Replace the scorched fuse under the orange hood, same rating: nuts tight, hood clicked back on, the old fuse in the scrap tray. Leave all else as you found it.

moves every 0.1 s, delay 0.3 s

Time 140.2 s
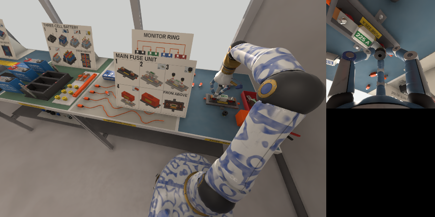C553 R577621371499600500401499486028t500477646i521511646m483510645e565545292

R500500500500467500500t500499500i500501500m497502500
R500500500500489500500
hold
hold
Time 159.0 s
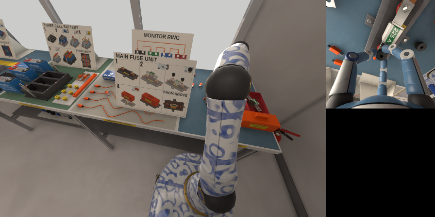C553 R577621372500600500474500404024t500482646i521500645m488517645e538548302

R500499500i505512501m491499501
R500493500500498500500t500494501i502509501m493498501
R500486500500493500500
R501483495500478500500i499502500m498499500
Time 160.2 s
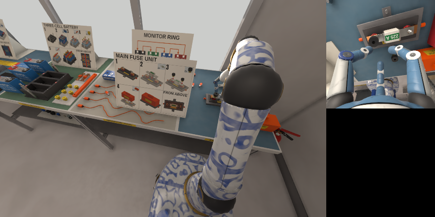C553 R580614363500600500566500425042t500471647i525514647m475514646e543542292

R505500483499448500500
R504500483499449501500
R505499482499449501500
R505500483499449500500
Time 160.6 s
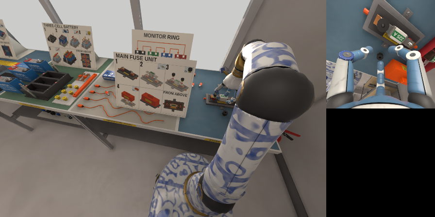C553 R582614355501600500600499494042t500471647i525514647m475514646e546538284

R504501484499449500500
R504504485499449501500
R504508487499449501500
R502512492499455500500
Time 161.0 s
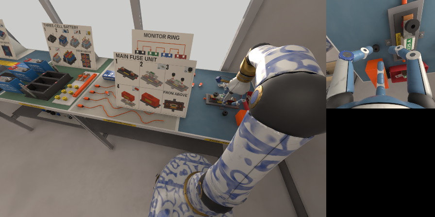C553 R584614348501600501575499566042t500471647i525514647m475514646e548536277

R501514496499465500500
R500510499499479500500
hold
hold
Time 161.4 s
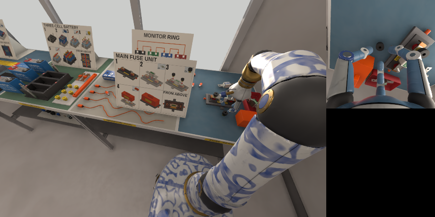C553 R585618343500600500515500599042t500471647i525514647m475514646e549535273

R501511499
R501522499
R500523500
R500518500
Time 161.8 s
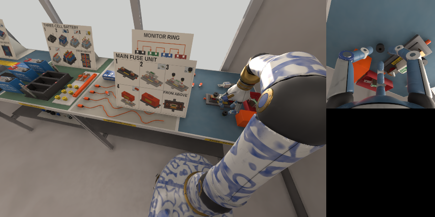C553 R585620343500600500503500600042t500471647i525514647m475514646e549535274

R500510500
R500503500
hold
hold
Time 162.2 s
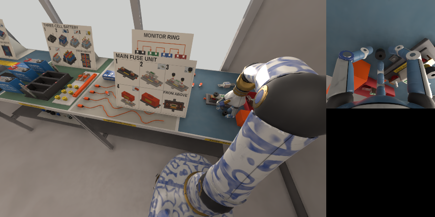C553 R586629343500600499503501600042t500471647i525514647m475514646e550536277

Rt500503500i498499500m502499500
Rt500505500i496498500m504498500
Rt500505500i496498500
Rt500505500i496498500m504498500
Rt500505500i496498500m504498500
Rt500505500i496498500m504498500
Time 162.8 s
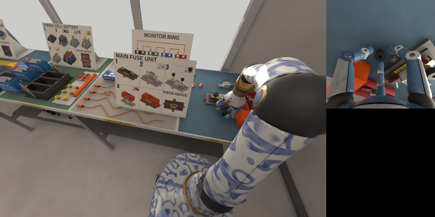C553 R586630343500600500503500600038t500473647i524514647m476514646e550536277

Rt500505500i496498500m504498500
Rt500506500i496498500m504497500
Rt500501500i496497500m500499500
Rt500503499i497498499m503498499
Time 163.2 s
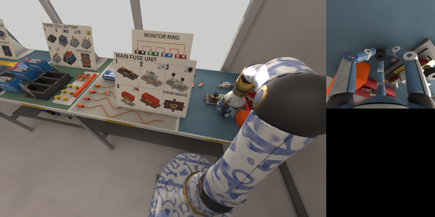C553 R586630343500600500503500600028t500479647i519511647m481511647e550536277

Rt500507496i492495496m508495496
Rt500509496i491495495m511494495
R500498500500498500500
R500489500500488500500m510494495
R501478501500475500500
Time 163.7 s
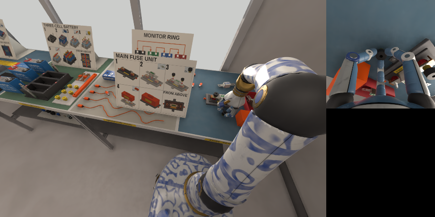C553 R586630343500600500503500600023t500482647i517510647m482511647e550536277

R502470503500464501500i490495495m510493495
R504467505500456501500t500509496i489494494m512493494
R508475511499453500500t500510495i488493493m513492493
R512486517499452500500t500511495i487493493m514492493
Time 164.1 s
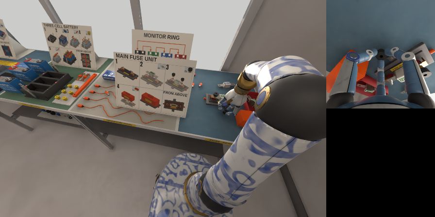C553 R586625343501600500484500599022t500483647i517510646m483511646e550535275

R515494522499451501500
R517498523500451501500
R518500524500450500500e511511524
R518500524500451500500
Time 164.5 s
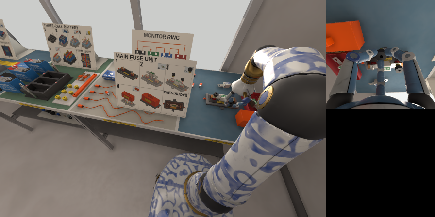C553 R589614348500600500424501565021t500483646i516509646m483510646e551536277

R517500524500451500500
R517501523501451500500
R513504518501454500500
R507507510500461500500
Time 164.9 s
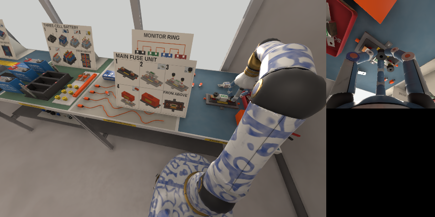C553 R596613358500600499400500497021t500483646i516509646m483510646e557541288

R503505504500476500500
hold
R500500500t500509496i489495495m512492494
Rt500507497i491496496m509493495
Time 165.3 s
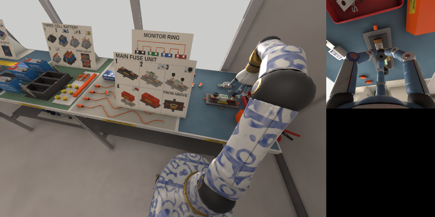C553 R602615366500600499424500435021t500483646i516509646m483510646e564546295

hold
R501501501m510494495
R502503502i492495496
R502505502
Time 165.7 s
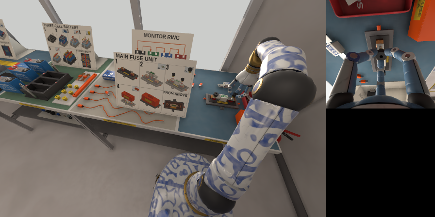C553 R602616366500600500429500429021t500483646i516510646m483510646e564546295

R501505501
R500505500
R500505500
R500505500
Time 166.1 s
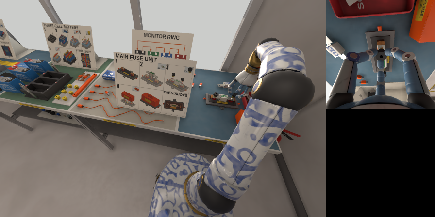C553 R603617367500600499429500429022t500483646i516510646m483510646e565547296

R500504500
R500502500i490495496m510493495
Rt500509496i488494494m511492494
R500500500t500510496i487493494m513492494
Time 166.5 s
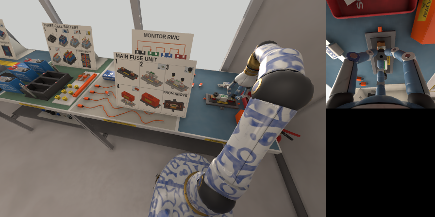C553 R603619367500600499429500430022t500483646i517510646m483511646e565547296

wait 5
R500500501501524500500t500510495i486493493m513491493
R500500501501549500500
R500501501500558499500i486494493
R501501502500559499500
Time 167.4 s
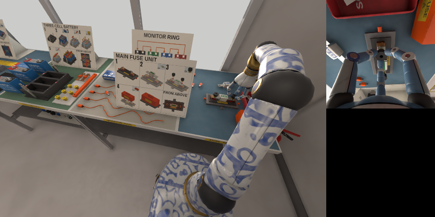C553 R603619367500600500426500433021t500483646i517509646m483511646e565547296

R501500502501559500500
R500500502501559500500
R500501502501559499500i484496493m510490494
R501501502500559499500
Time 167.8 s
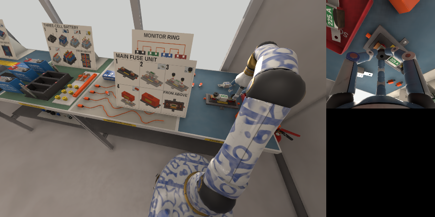C553 R603620367500600500401500513021t500483646i518509646m485511646e562547298

R501500503501559500500
R501501503501560499500i483498493m508490495e490503508
R501501503501559499500
R501501503501559499500
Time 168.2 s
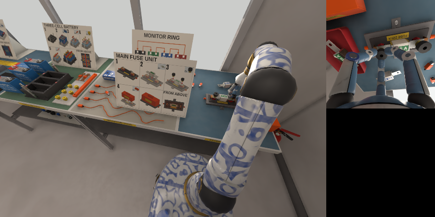C553 R603620367500600500447500585021t500482646i519508646m486510645e559548299

R502501502501559500500
R502501502501559500500t500513495m510494495
R503501502500559499500
R503501502500559499500i487498495m512495495e489506510
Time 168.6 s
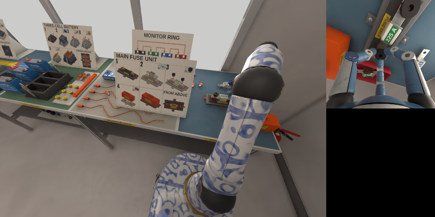C553 R603620367500600500533500594021t500480647i517508646m484507646e555549302

R503501502501560499500
R503501501501559498500
R503501501501559498500i489497495m514495493
R503501501501559499500
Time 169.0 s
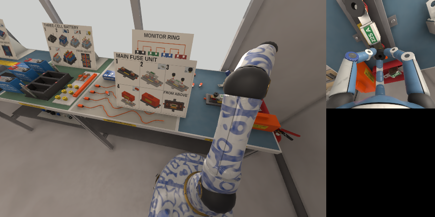C553 R603620367499600500594501534021t500480647i515508645m482507646e552551305

R503501501501560499500
R503501501500559499500
R503501500500559499500e490510511
R502501500501558499500t500512495i490494495m516494493
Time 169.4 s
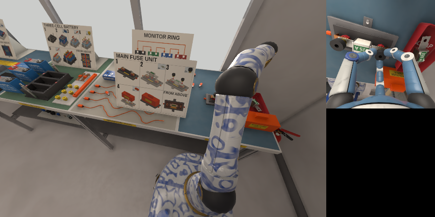C553 R603620367499600500585501448021t500481647i514509646m481508646e548553308

R502501500501559499500
R502501500500556499500
R502501500500535499500
R502501500500512500500
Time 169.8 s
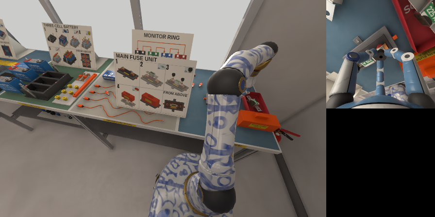C553 R603620367500600501514501401021t500483646i515510646m482510646e544556312

Rt500509496i488493494m514490493
hold
R500500500500500500500
hold
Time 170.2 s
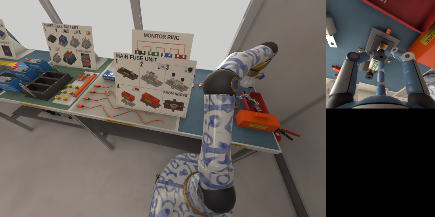C553 R603620367499600500472500404021t500484646i516510646m483512646e542558314

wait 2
R501500500t500508496i489495495m512492494
R502501500500498499500t500503499i495498498m505496498
R501501500500493499500t500499500i501500500m499500500
R501501500500485500500i501500500
R501501500499467500500t500498500i502500500m499501500
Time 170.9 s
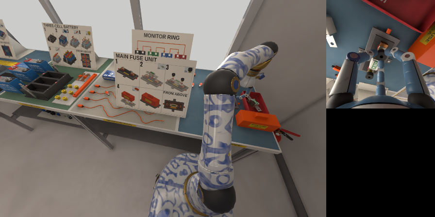C553 R603620367499600500472500404021t500484646i516510646m483511646e542558314

R500501500499450500500t500498500i502501500m499502500
R500500499500444500500t500496500i504502500m499503500
R501499499500443501500m499503499
R500499500499443501500t500496500i502501500m499501500
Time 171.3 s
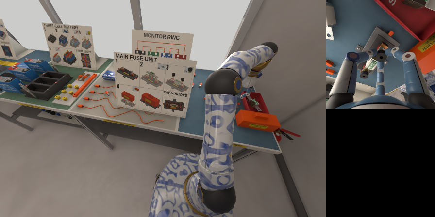C553 R603621367500600500499500400025t500482647i517511646m479511647e543557313

R499500500500442500500m500499500e507495494
R499500500500442500500t500498500m501499500
R500500500499442500500m501499500
R501499500499442501500m501499500
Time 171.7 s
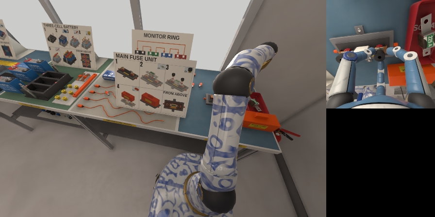C553 R603621367500600500575500434032t500478647i521512646m478514647e547553309

R500499500500443501500
R500500500500443501500
R500500500499443501500
R500500500499443500500
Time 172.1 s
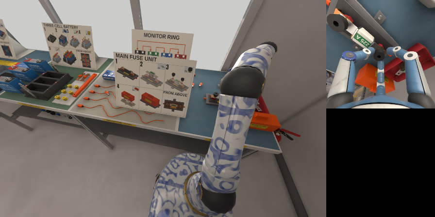C553 R603620367500600500599500515033t500476647i521512646m479513647e550551305

R500499500500443500500
R500499500500442501500e506497496
R500500500499443501500
R500500500499443500500
